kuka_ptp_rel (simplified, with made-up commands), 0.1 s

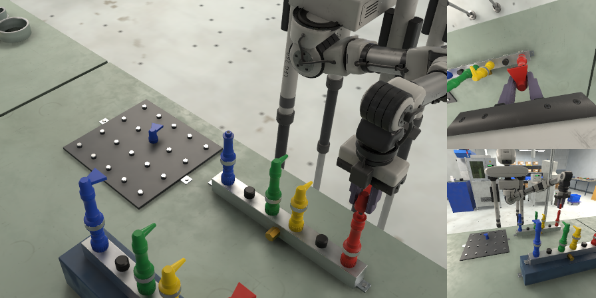R joints -93 107 73 90 72 107 -1, 595 369 219, -1 0 -100, 0 100 0, 24. Torso joints 594. Base. Camera 1262 645 966, -54 -51 -67, -69 73 0

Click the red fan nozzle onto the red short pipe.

PTP_REL {A1 -0.13, A2 -0.43, A3 0.36, A4 0.52, A5 0.34, A6 -0.46, A7 -0.16}
GRIP(0.0)
